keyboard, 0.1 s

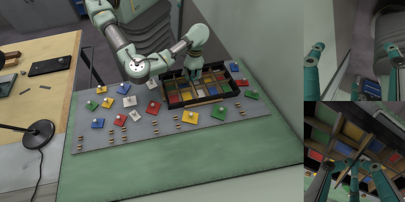R 146 603 491, 0 99 -13, 98 2 18, 0, tips 0 -12 145, 4 4 145, -6 4 144. L 140 326 817, 16 92 37, -56 39 -73, 142, tips 0 82 147, 71 -41 147, -71 -41 147. Base. Camera 679, -9 85 52, 99 11 0

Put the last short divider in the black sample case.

R> f3 s1 z27
